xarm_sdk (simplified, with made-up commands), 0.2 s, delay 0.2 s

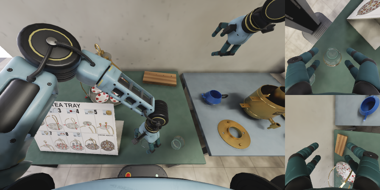R 580 -330 411, 64 0 -77, -77 0 -64, 68, tips 19 -42 131, 19 42 131, -19 40 131, -19 -40 131. L 262 -14 106, -16 18 -97, 76 64 0, 68, tips 18 42 131, 19 -42 131, -19 -42 131, -19 41 132. Base. Head 0 52. Camera 128 -2 636, 61 0 -79, 0 -100 0
right.set_servo_cartesian([579.8, -329.8, 411.0, -140.1, 0.1, -90.1])
right.set_gripper_position(516)
right.move_thumb(18.7, -41.7, 131.1)
right.move_index(18.6, 42.3, 130.7)
right.move_middle(-18.6, 40.2, 131.0)
right.move_ring(-18.6, -40.2, 131.2)
left.set_servo_cartesian([262.3, -13.7, 106.4, -179.8, -14.0, 130.1])
left.set_gripper_position(515)
left.move_thumb(18.3, 42.0, 131.2)
left.move_index(18.6, -41.9, 131.1)
left.move_middle(-18.6, -41.8, 131.1)
left.move_ring(-18.6, 41.4, 131.5)
base.move(0.0, 0.0, 0.0)
head.move(0.0, 52.1)

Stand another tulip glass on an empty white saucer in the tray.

right.set_servo_cartesian([579.9, -329.8, 410.9, -140.1, 0.1, -90.1])
right.move_thumb(18.7, -41.8, 131.1)
right.move_middle(-18.6, 40.3, 130.9)
right.move_ring(-18.6, -40.2, 131.1)
left.set_servo_cartesian([260.5, -11.1, 93.6, -180.0, -14.2, 129.9])
left.set_gripper_position(514)
left.move_thumb(18.3, 42.1, 131.2)
left.move_index(18.6, -41.7, 131.4)
left.move_middle(-18.6, -42.1, 131.1)
left.move_ring(-18.6, 41.7, 131.5)
base.move(0.0, -0.1, 0.0)
